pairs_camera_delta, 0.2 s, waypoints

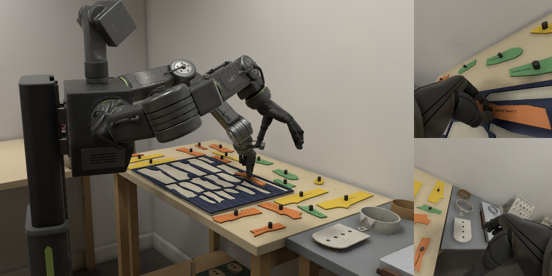R 176 15 1230, 0 97 24, 100 0 1, 81, tips 13 -10 103, 18 89 104, 3 90 105, -11 90 102, -24 88 86. L 153 126 1770, 0 97 24, -34 23 -91, 4, tips 12 -25 105, 13 -47 106, 5 -37 61, -8 -34 54, -18 -33 49. Base. Camera 1432, 0 -97 -24

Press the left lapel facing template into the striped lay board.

R: position x=+0 y=+0 z=+0 rotation rx=-0.1 ry=-0.3 rz=-0.3 thumb thumb_x=+0 thumb_y=+0 thumb_z=+0 | L: position x=+0 y=+1 z=+1 rotation rx=-0.9 ry=-1.2 rz=-1.4 grip=-4 thumb thumb_x=+0 thumb_y=-2 thumb_z=+0 index index_x=+1 index_y=+3 index_z=+0 middle middle_x=+0 middle_y=+0 middle_z=+0 ring ring_x=+0 ring_y=+0 ring_z=+0 little little_x=+0 little_y=+0 little_z=+2
